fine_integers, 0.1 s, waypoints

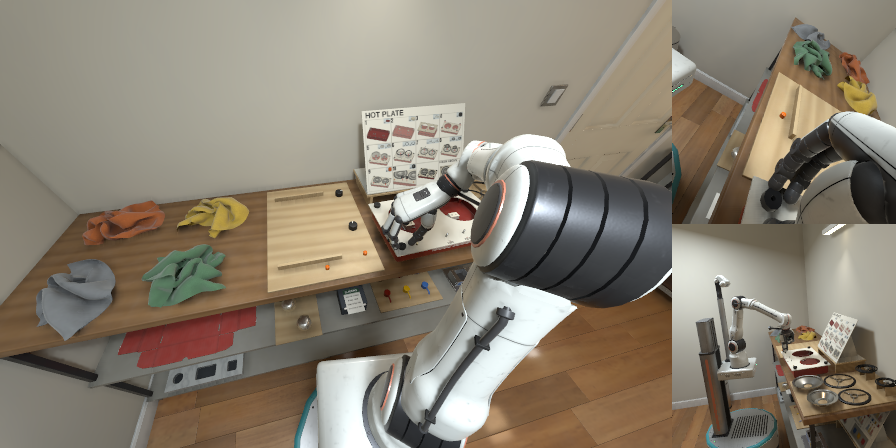R 454 -102 93, -1 0 -100, 4 100 0, 28, tips 22 44 177, 35 94 179, 9 91 178, -14 58 93, -30 56 85. Base. Head -5 45. Camera 21 149 621, 70 -6 -71, -9 -100 0
45354,-10219,9298,-667,-31329,-3,2767,2154,4351,17667,3459,9401,17886,882,9095,17811,-1420,5763,9344,-2990,5579,8459,0,0,0,-873,7869

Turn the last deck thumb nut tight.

45921,-8891,9205,-687,-31361,-29,2426,2242,4374,17620,3407,8987,17847,903,8904,17805,-1423,5761,9336,-2948,5583,8475,6,-10,-5,-874,7839
